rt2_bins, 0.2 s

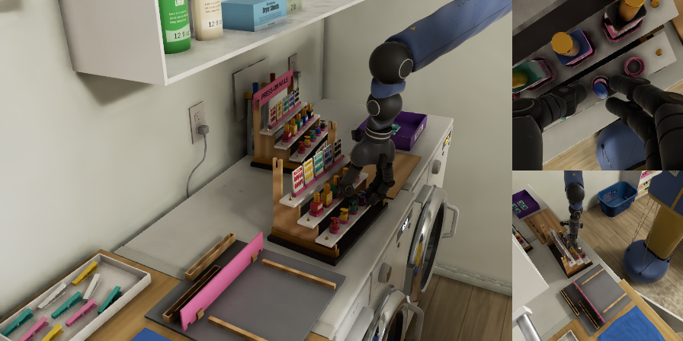R 785 -226 83, 15 -8 -98, -60 -80 -3, 23, tips 0 -24 176, 15 23 178, -15 21 178. Camera 431 815 720, 48 -75 -46, -85 -53 -4

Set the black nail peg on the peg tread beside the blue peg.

0 128 128 130 128 128 128 216 128 128 128 128 128 128 128 128 128
